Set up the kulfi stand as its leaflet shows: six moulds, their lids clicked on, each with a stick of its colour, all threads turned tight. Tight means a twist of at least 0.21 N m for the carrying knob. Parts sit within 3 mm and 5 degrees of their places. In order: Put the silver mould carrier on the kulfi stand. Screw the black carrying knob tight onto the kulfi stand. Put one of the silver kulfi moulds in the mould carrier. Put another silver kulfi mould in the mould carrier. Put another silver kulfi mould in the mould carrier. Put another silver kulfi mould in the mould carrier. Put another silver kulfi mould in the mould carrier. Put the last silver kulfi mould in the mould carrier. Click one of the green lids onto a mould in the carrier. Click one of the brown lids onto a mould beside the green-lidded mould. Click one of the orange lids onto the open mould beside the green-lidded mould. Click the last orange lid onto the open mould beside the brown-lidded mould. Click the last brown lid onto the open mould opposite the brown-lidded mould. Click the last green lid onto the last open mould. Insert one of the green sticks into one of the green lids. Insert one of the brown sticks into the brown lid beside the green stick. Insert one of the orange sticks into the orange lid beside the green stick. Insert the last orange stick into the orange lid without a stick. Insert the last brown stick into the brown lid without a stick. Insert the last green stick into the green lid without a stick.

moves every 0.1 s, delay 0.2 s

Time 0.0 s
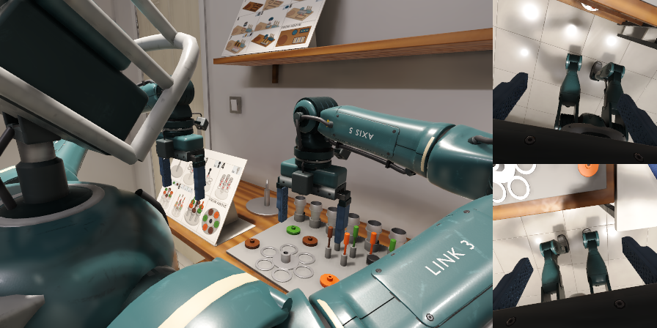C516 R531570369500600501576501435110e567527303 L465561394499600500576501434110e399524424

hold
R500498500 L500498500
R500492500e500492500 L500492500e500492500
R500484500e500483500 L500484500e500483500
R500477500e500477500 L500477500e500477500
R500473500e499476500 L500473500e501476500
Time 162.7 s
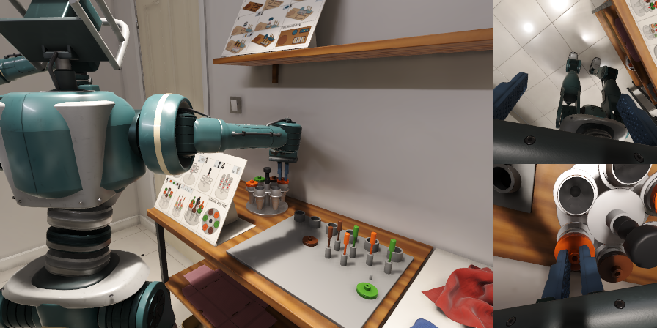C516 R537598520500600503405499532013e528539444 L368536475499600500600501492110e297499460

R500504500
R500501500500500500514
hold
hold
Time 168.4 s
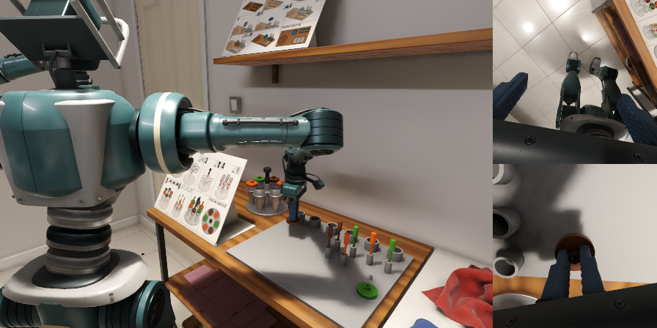C516 R538611464500600501455501410014e540527392 L368536475499600500600501492110e297499460

R473480536500482500500
R474480537500481500500
R475480538500481500500
R477481539500482500500
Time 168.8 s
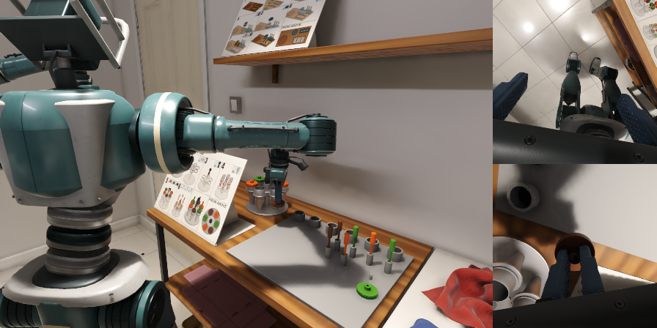C516 R527602479500600501481500402014e541532405 L368536475499600500600501492110e297499460

R478482539500482500500
R479483539500483500500
R481486536500484500500e486501539
R486491529500487500500
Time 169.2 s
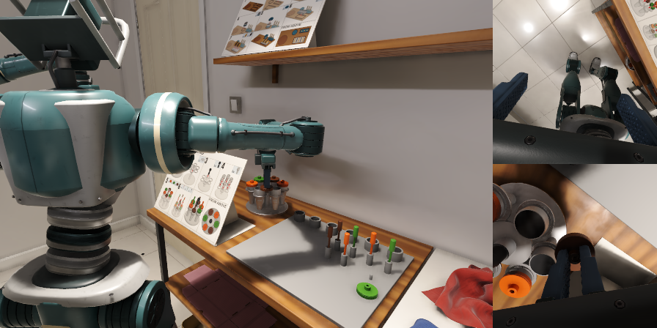C516 R518594496500600500508500400014e538536421 L368536475499600500600501492110e297499460

R491496519501491500500
R496499509501496500500
R499500503
hold
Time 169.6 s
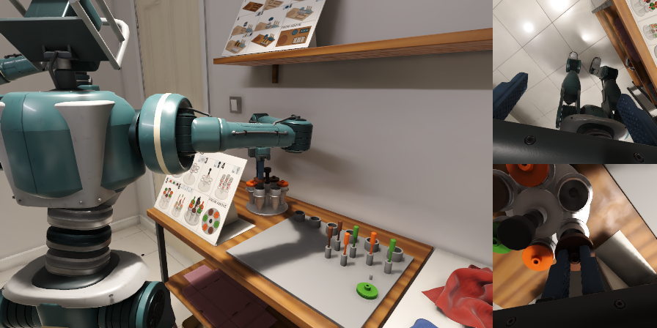C516 R513591507500600500524500403014e534536434 L368536475499600500600501492110e297499460

hold
R500509500
R501517500
R501519500
R500515500
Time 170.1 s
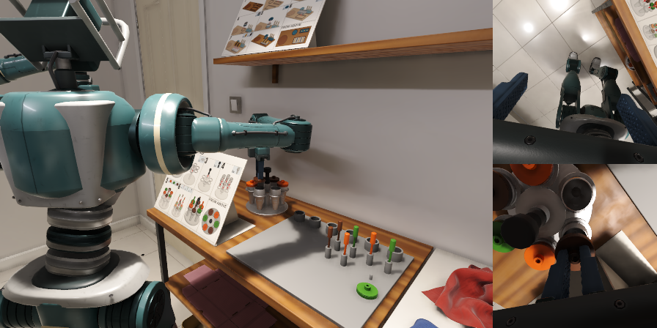C516 R513592507500600501524501403014e533537435 L368536475499600500600501492110e297499460

R500511500
R500510500
R500510500
R500510500
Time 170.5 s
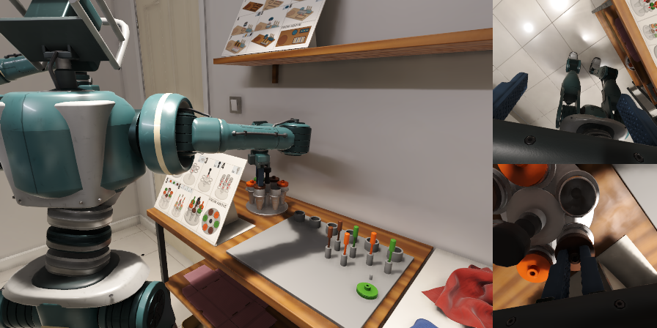C516 R513599507500600500524500403014e533539435 L368536475499600500600501492110e297499460

R500511500
R500515500
R501516500
R500514500
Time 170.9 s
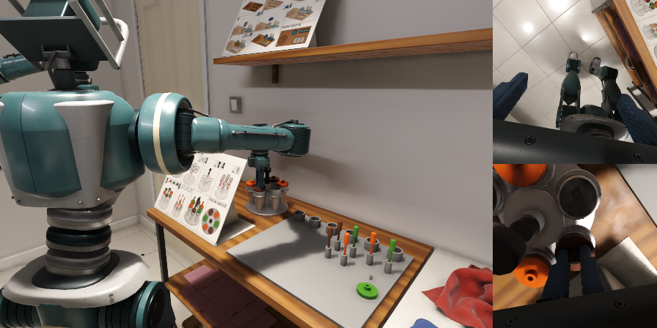C516 R513601507500600501524501403014e533539435 L368536474499600500600501492110e297499460

R500507500
R500499500
R500493500
R500488500
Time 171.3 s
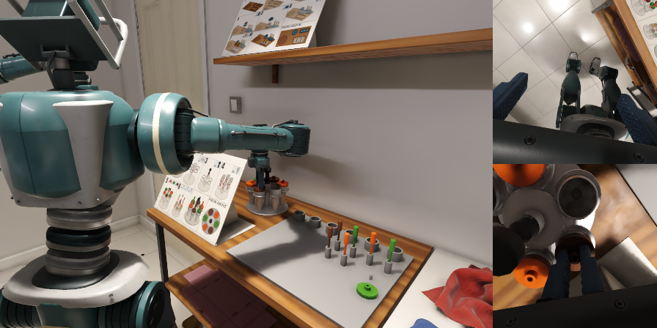C516 R513601507500600501524501403014e533540435 L368536474499600500600501492110e297499460

R500490500
hold
hold
R500500500
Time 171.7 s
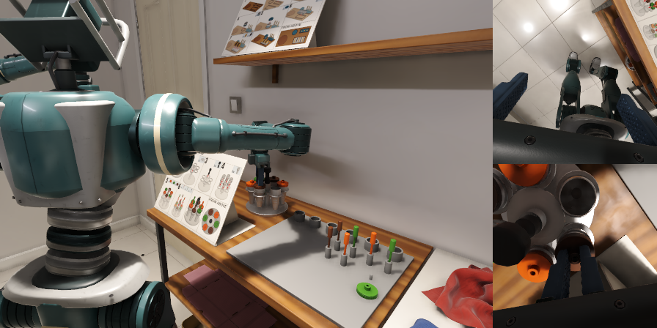C516 R513598507500600501524501403014e533539435 L368536475499600500600501492110e297499460

hold
hold
R500504499
R501507499
R501508499
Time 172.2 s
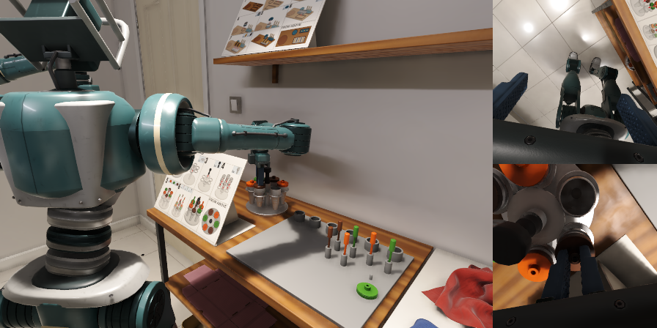C516 R513597507500600500524500403014e533539435 L368536475499600500600501492110e297499460

R500507499
hold
R500502500500500500513
hold
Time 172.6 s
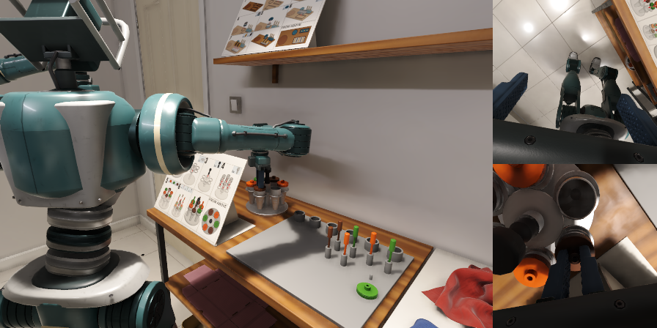C516 R513600507500600500524500403014e533539435 L368536475499600500600501492110e297499460

hold
hold
hold
hold
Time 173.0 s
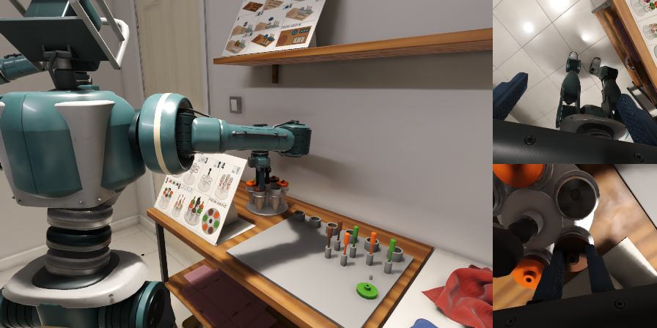C516 R513601507500600500524500403027e533540435 L368536475499600500600501492110e297499460

R501491499
R503483496500500500503
R510480486500501500500
R518484475500502500500
R526489465500502500500
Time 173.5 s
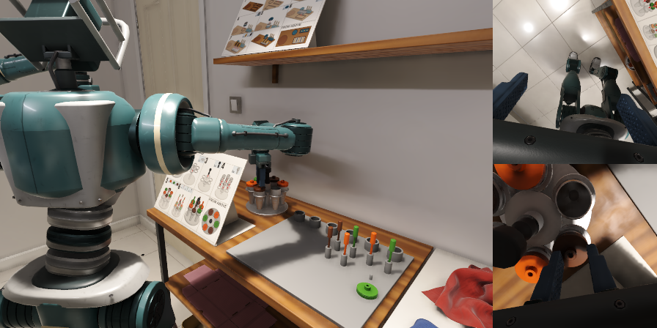C516 R514596506500600501524501403030e534538434 L368536475499600500600501492110e297499460

R530493459500503500500
R532496455500503500500
R531497455499503500500
R530499455499503500500
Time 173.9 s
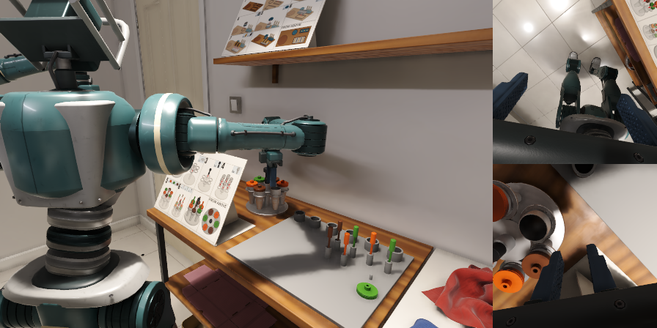C516 R524592490500600501520501402030e539535419 L368536475499600500600501492110e297499460

R530500455500503500500
R530501454500503501500
R530501453499503500500e496489455
R529501453499503500500e493490458
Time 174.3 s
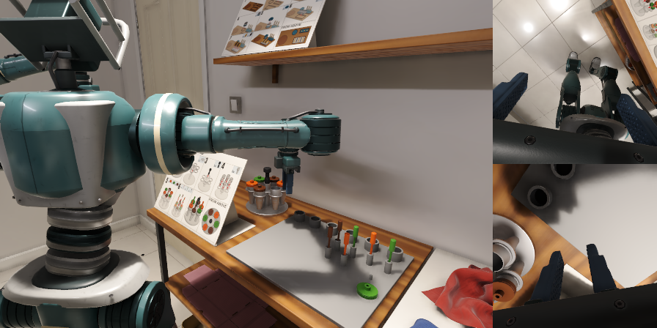C516 R537592470500600501516501401030e541529398 L368536475499600500600501492110e297499460

R528501454500503500500
R528501453500504500500
R527502453500503500500
R527501453499503500500
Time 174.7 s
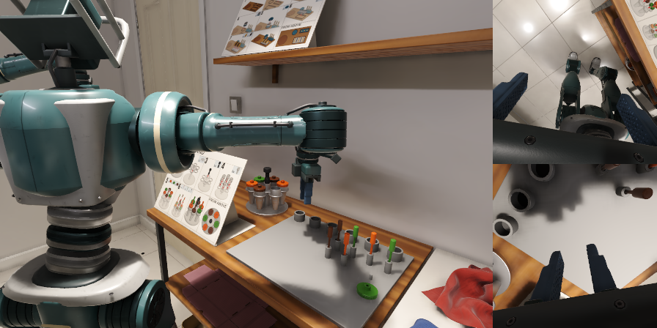C516 R548592450500600501512501401030e537524379 L368536475499600500600501492110e297499460

R527501452499503500500
R526502452500503500500e483495470
R525504451500503500500e484498474
R524506452500504500500e485500477
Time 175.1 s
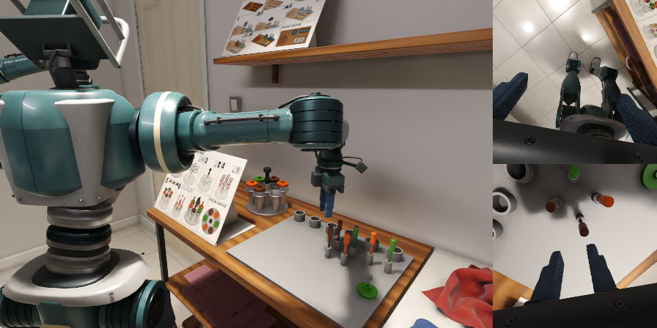C516 R559593429500600500507500400030e530519365 L368536475499600500600501492110e297499460

R524509453500504500500
R523515453499503500500
R521521456499502500500
R518529462500502500500e496510493
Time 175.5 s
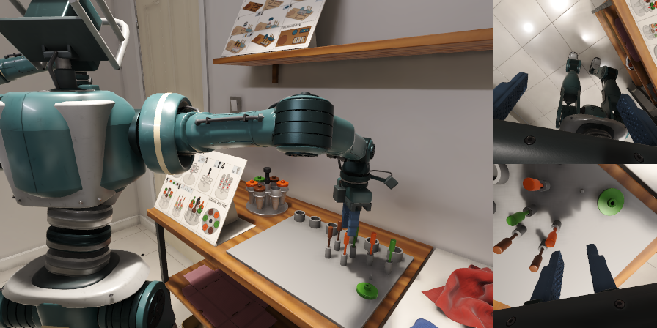C516 R568596409500600501502501400030e523518354 L368536475499600500600501492110e297499460

R514534470500502499500e499514496
R508533482e502514500
R504526492
R501514498
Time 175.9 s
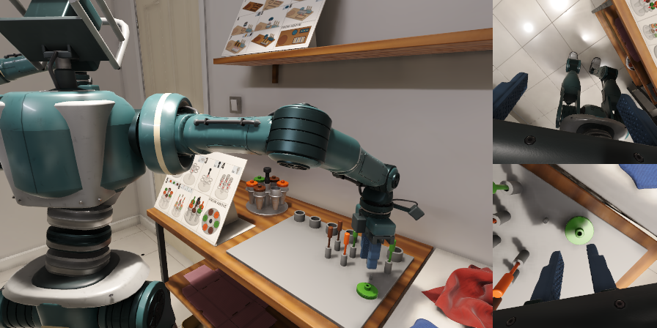C516 R575609394500600500499500400030e521522351 L368536475499600500600501492110e297499460

hold
hold
R500500500
R500502500
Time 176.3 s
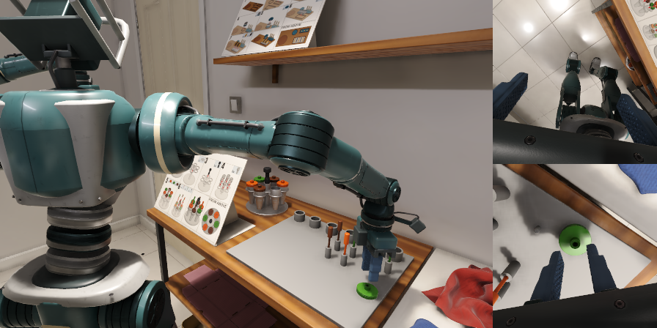C516 R575614393500600500499500400030e522525352 L368536475499600500600501492110e297499460

R500512500
R500522500501501501500
R500524500
R500520499
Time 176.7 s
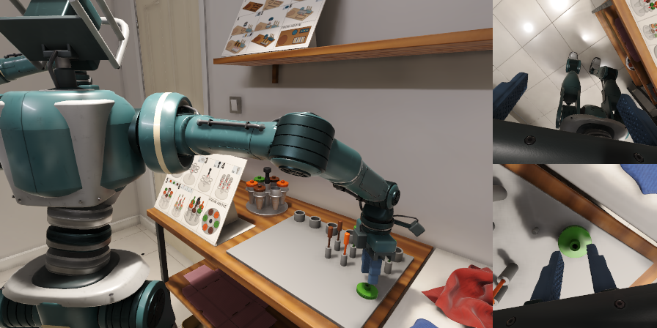C516 R575618393500600500499500400030e522525353 L368536475499600500600501492110e297499460

R499511500
hold
R500500500
hold
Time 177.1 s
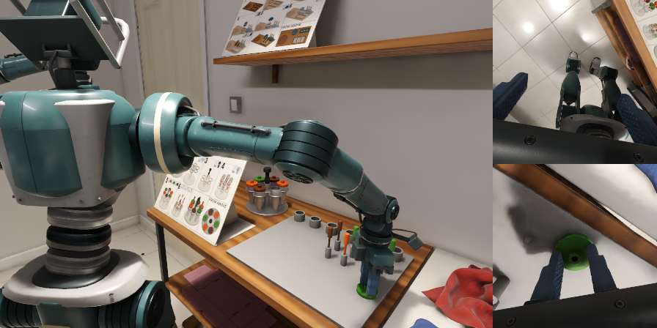C516 R575624393499600501499501400030e524528355 L368536475499600500600501492110e297499460

R500500500500500500470
R500500500
hold
hold
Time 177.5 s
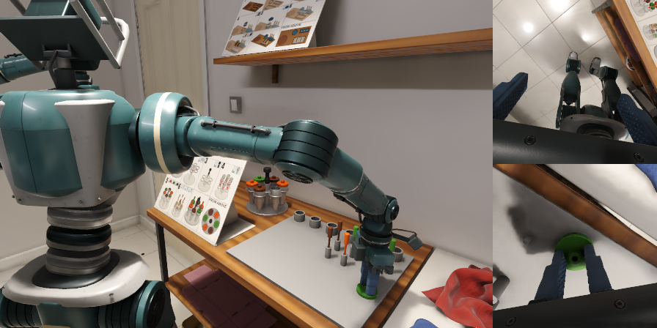C516 R575624393499600501499501400019e524528355 L368536475499600500600501492110e297499460

hold
hold
R497494502500499500500
R493488507500497500500
R483485516500493500500e496493495
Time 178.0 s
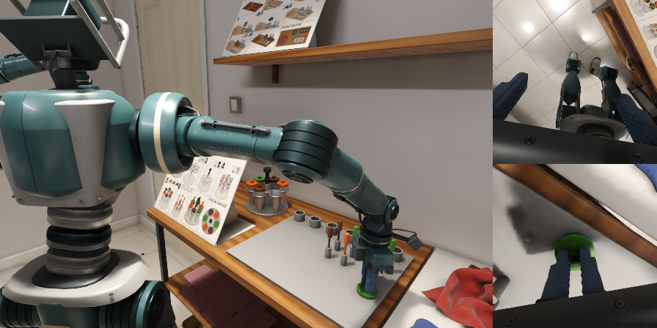C516 R575624393499600501499501400014e524528355 L368536475499600500600501492110e297499460

R473484526500489500500e497491497
R467484533500486500500e499489500
R465484537500485500500e502490504
R466485540500485500500e506495509
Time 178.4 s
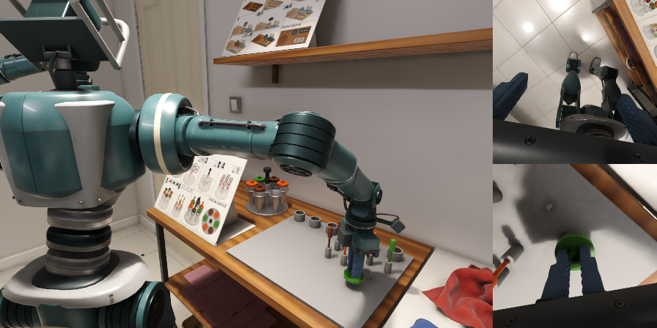C516 R567618401500600501511501401014e523525353 L368536475499600500600501492110e297499460

R467487541500484500500e508498511
R468487542500484501500e511502516
R470487544500485501500
R472487545500485500500
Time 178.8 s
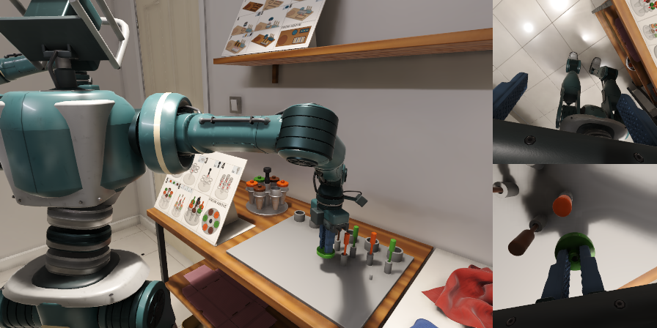C516 R553611418500600500533500406014e525522356 L368536475499600500600501492110e297499460

R473488546500484500500
R475488547500484500500
R477487548500484500500e515511535
R479487549500484500500
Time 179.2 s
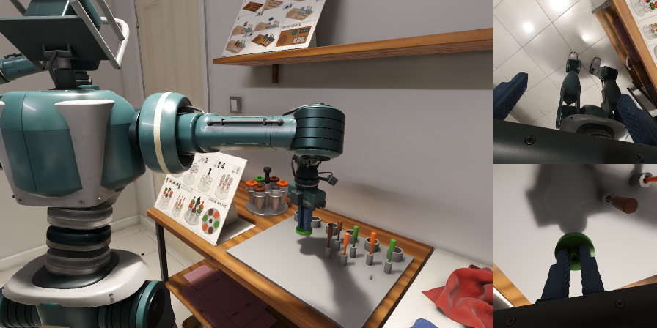C516 R542606438500600500554500416014e532523367 L368536475499600500600501492110e297499460

R481487550500485501500
R483487550500485501500
R485488551501484500500
R487488552501484500500
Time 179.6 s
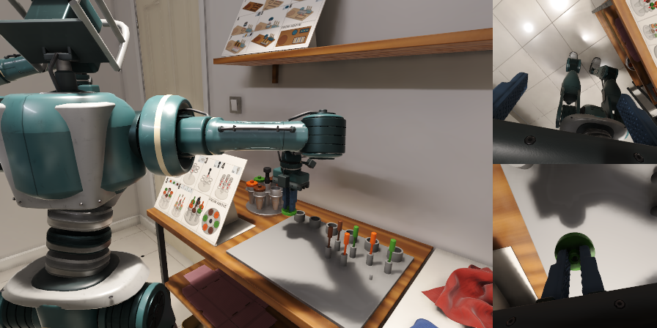C516 R534600459499600500571500430014e538528384 L368536475499600500600501492110e297500460

R489488552500485500500e500506551
R491488552500485500500e497504552
R493488553500484499500e493501551
R495490552501484499500
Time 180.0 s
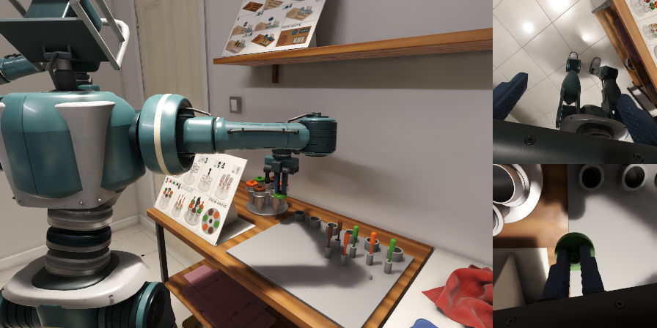C516 R530595481499600500585500448014e541531404 L368536475499600500600501492110e297500460

R497491549501486500500
R498496538500489500500
R499499526500492500500
R500501513
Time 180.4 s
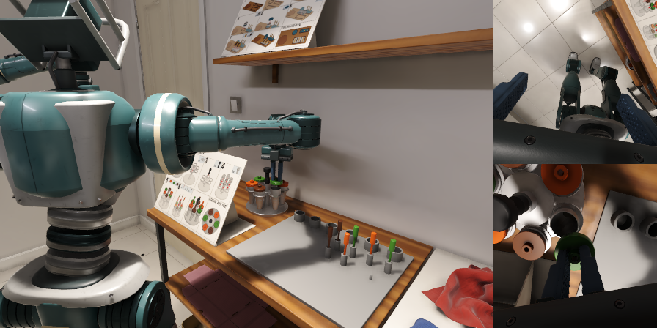C516 R528591502499600500595501468014e537532425 L368536475499600500600501492110e297499460

hold
hold
hold
R501509499501500500500
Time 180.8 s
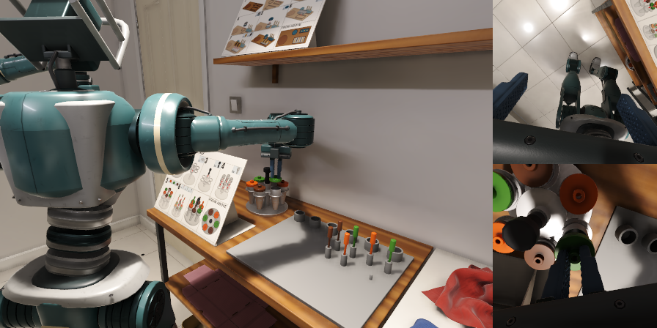C516 R528591507500600500596500473014e535533432 L368536475499600500600501492110e297499460

R501517499
R500518499
R500515500
R500512500
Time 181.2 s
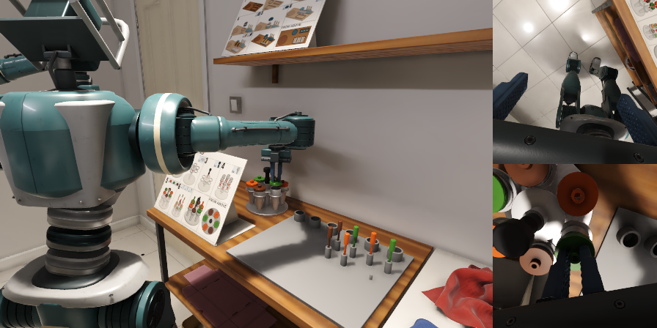C516 R529595507500600501596500473014e535534432 L368536475499600500600501492110e297499460

R500509500
R500509500
R500510500
R500511500
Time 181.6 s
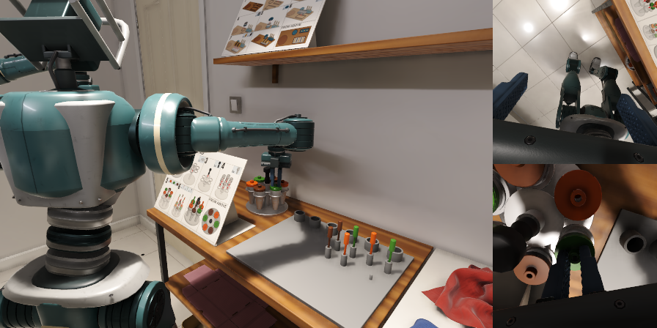C516 R529600507500600501596501473014e535535432 L368536475499600500600501492110e297499460

R500515500
R500516500
R500514500
R500507500
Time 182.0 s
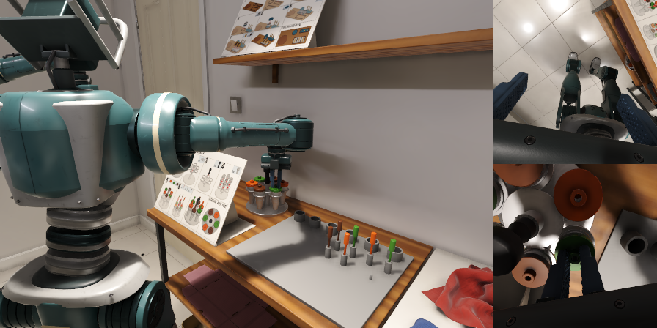C516 R529601507500600502596500473014e534536432 L368536474499600500600501492110e297499460

R500499500
R500493500
R500488500
R500490500
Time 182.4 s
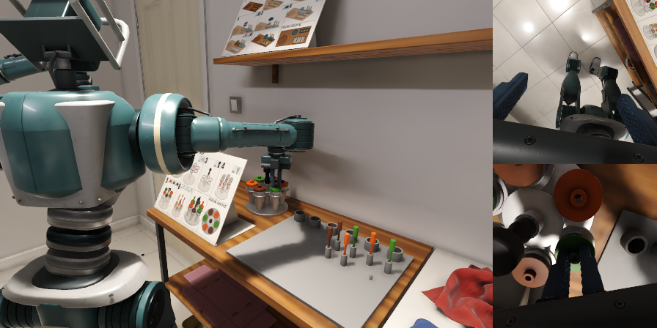C516 R529601507500600501596500473014e535536432 L368537475499600499600501492110e297499460

R500496500
hold
hold
hold
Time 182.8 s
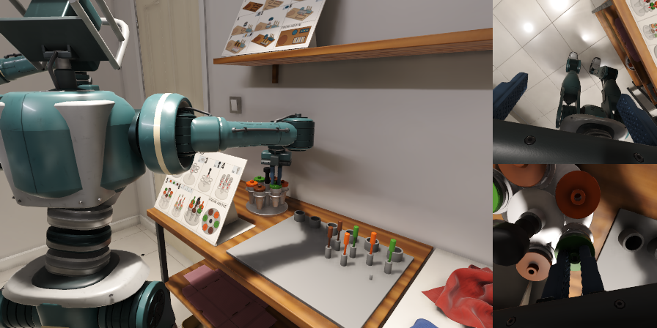C516 R529598507500600501596501473014e535535432 L368536475499600500600501492110e297499460

R500503500
R500507500
R500509500
R500507500
R500504500
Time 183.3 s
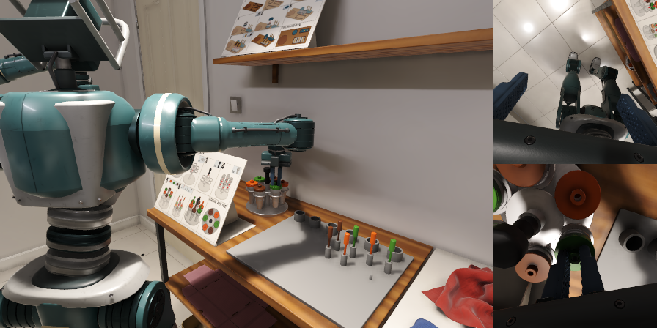C516 R529599507500600501596501473014e535535432 L368536475499600500600501492110e297499460

R500502500500500500513
hold
hold
hold
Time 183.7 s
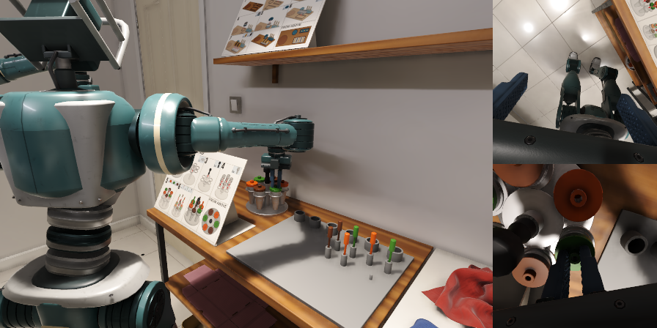C516 R529601507500600501596501473018e534536432 L368536475499600500600501492110e297499460

hold
hold
R501491499
R503482496500501500500
R510480486500505500500
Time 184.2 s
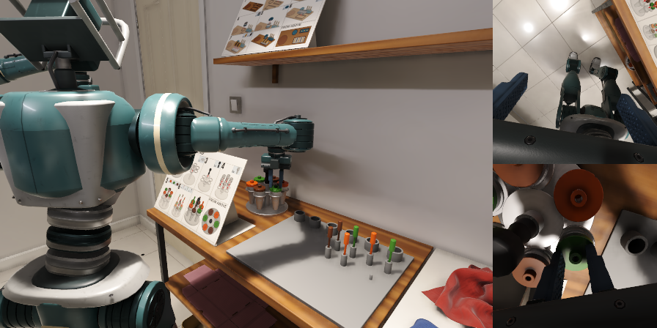C516 R529601507500600501596500473027e534536432 L368536475499600500600501492110e297499460

R518484475500510500500
R525488465500514500500
R529491459500516500500
R531495456499516500500
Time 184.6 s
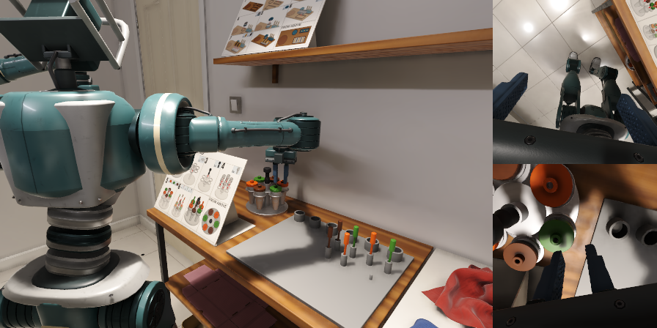C516 R534593499500600501593500463027e537533426 L368536475499600500600501492110e297499460

R531497456499516500500
R531499456500517500500
R531499457500517500500
R531499456499517500500
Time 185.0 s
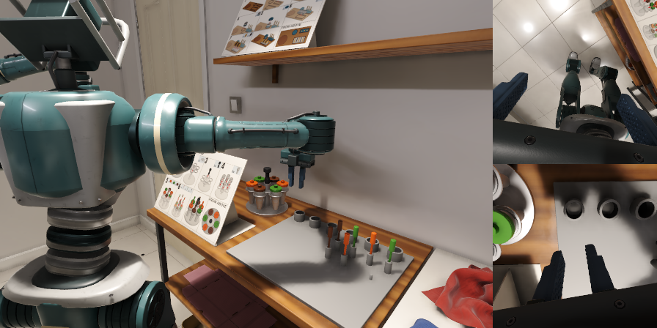C516 R546591480500600501582500442027e541531408 L368536475499600500600501492110e297499460

R531500456499516500500e498496463
R532501456500516500500e496497463
R532501456500517500500e495498468
R532501456499517500500e493497469
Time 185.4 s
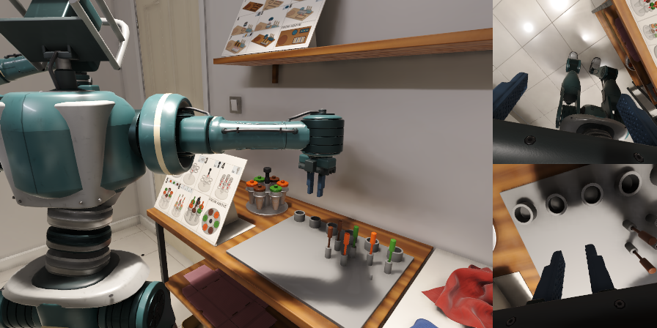C516 R558591461500600500565500424027e540528391 L368536475499600500600501492110e297499460

R531502457499516500500e493499473
R530502458500516500500
R528503460500515500500
R523505468499512500500
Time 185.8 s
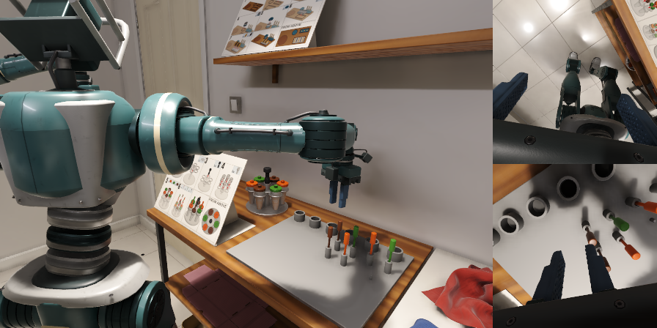C516 R571592442500600500545500411027e537528378 L368536475499600500600501492110e297499460

R516506479499508499500
R508504490500504499500
R502501496
hold
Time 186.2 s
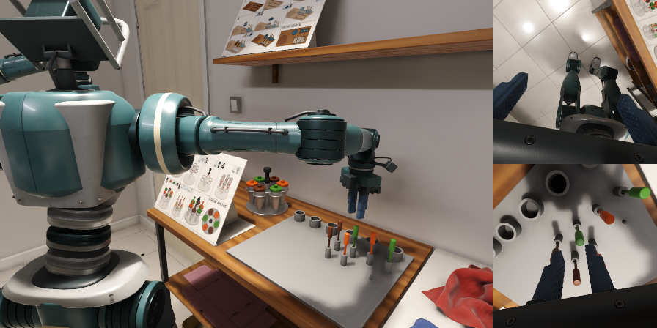C516 R579594430500600500530500405027e534527372 L368536475499600500600501492110e297499460

hold
hold
hold
R500511499501500501500
R501521498502500501500
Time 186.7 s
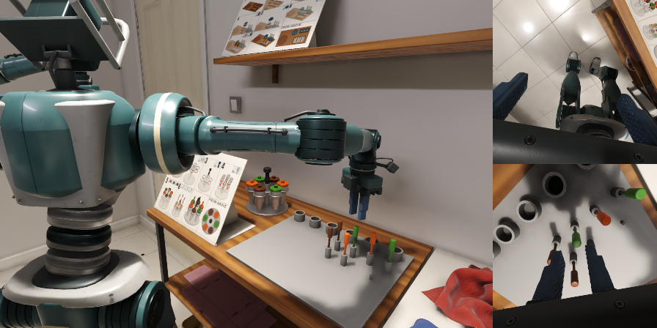C516 R579594430500600500530500405027e534526371 L368536475499600500600501492110e297499460

R501524498502500500500
R500521499
R500518500501500500500
R500516500
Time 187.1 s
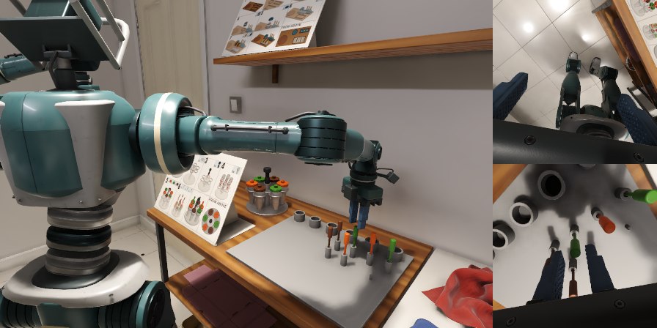C516 R580602429500600502530502405027e534527371 L368536475499600500600501492110e297499460

R500510500
hold
R500500500
hold
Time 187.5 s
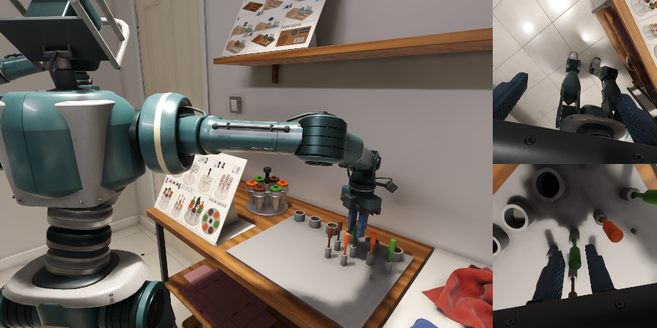C516 R579607429499600503530503405027e535527373 L368536475499600500600501492110e297499460

R500500500500500500473
Re500504499
hold
hold
hold
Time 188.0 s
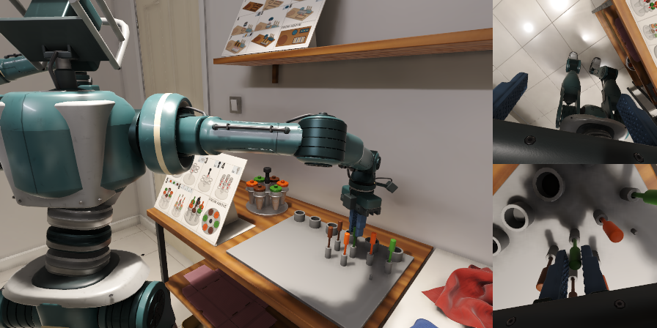C516 R579607429500600503530503405013e535528373 L368536475499600500600501492110e297499460

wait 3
R500487500
R500475500
R500471500
R500475504
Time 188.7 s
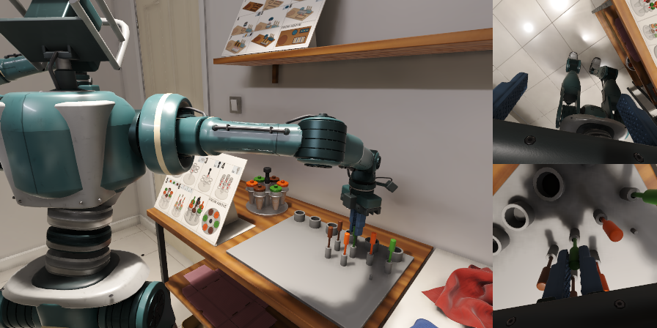C516 R579605429499600503530503405012e534528372 L368536475499600500600501492110e297499460

R500480517
R499484531500501500500
R497486544
R495487552499501500500
